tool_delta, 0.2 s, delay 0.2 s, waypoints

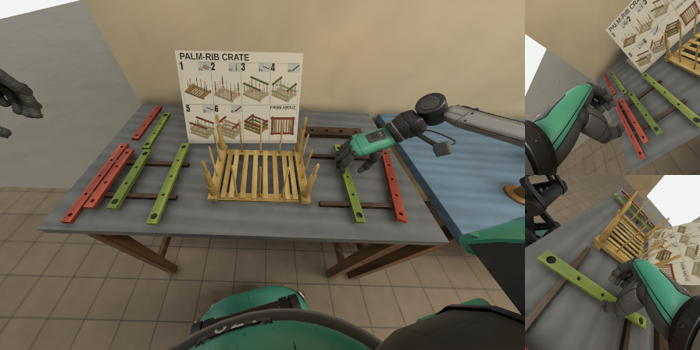R 288 402 348, 0 100 0, -100 0 1, 40, tips 15 19 124, 21 74 125, 4 75 125, -12 75 122, -27 77 109. L -425 192 266, 0 100 1, -11 1 -99, 39, tips 15 -20 124, 21 -74 125, 4 -74 125, -12 -75 122, -27 -77 109. Base. Head -14 44. Camera 465, 2 78 62, 100 -3 0

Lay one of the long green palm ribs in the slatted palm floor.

R500500537500499499501t500501500i500500500m500499500r500500500l500500500 L500500500500500498501t500500500i500500500m500500500r500500500l500499500 B500501500 E501497
